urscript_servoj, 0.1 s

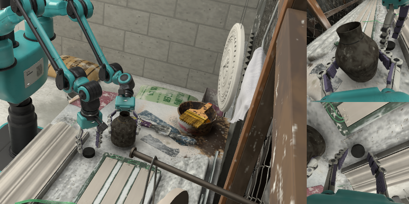R joints 23 55 129 0 90 -164, 627 -435 44, 0 0 -100, -63 -77 0, 64. L joints -25 74 135 62 49 108, 728 -327 74, 32 -88 -36, -94 -34 -2, 98. Torso joints 158. Camera 1082 -1419 994, -18 81 -55, 95 30 12
servoj([0.4073, 0.9567, 2.2459, 0.0025, 1.5627, -2.8627]) # right
rq_move(115) # right
servoj([-0.4288, 1.2980, 2.3495, 1.0760, 0.8531, 1.8830]) # left
rq_move(39) # left
set_torso([0.158])

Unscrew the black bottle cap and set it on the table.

servoj([0.4277, 0.8561, 2.1503, 0.0032, 1.5646, -2.8570]) # right
servoj([-0.3975, 1.1638, 2.2884, 0.9978, 0.8434, 1.8942]) # left
rq_move(62) # left
